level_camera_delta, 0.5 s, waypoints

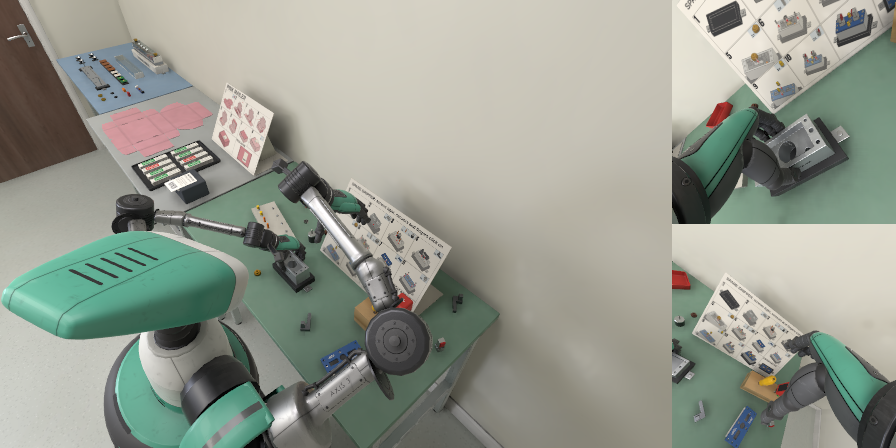R -2 621 628, 0 100 0, 77 0 64, 96, tips 15 -12 123, 21 106 124, 4 106 125, -13 107 122, -28 104 102. L -157 977 812, 1 100 -2, -77 0 -64, 50, tips 16 -12 124, 21 -77 126, 4 -78 125, -12 -78 121, -28 -77 109. Base. Camera 1036, -1 70 72, 100 1 0

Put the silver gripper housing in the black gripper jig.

R500500500 L500499500500500500517t500510500i500489500m500489500r500489500l500490500 B500500500
